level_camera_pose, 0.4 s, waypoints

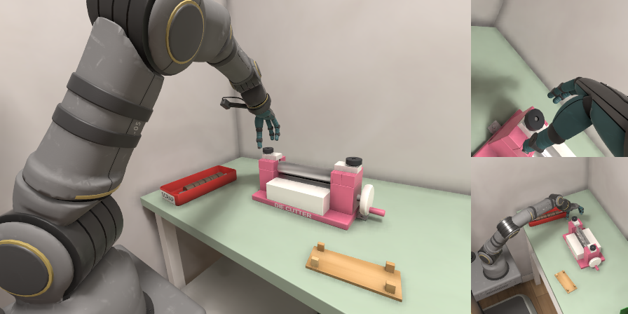R 83 144 644, 3 100 5, 60 -6 80, 74, tips 13 -4 105, 18 83 105, 3 83 105. Base. Camera 313, -2 28 96, 100 8 0
R521536411503600505560494580074t500500500i500500500m500500500 B500500500

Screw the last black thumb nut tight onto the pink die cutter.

R519528408529588537549453573075t499500500
